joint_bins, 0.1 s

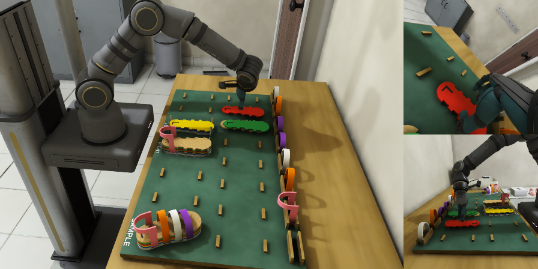R joints -18 33 -12 91 51 62 -110, 489 173 51, 0 0 -100, 0 100 0, 31, tips 13 9 91, 13 70 92, 5 37 62. Torso joints 460. Base. Camera 448 -791 650, -8 79 -61, 99 10 1

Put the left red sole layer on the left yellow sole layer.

127 128 128 130 128 124 128 99 128 128 128 128 128 128 128 128 128 128 128 128 128
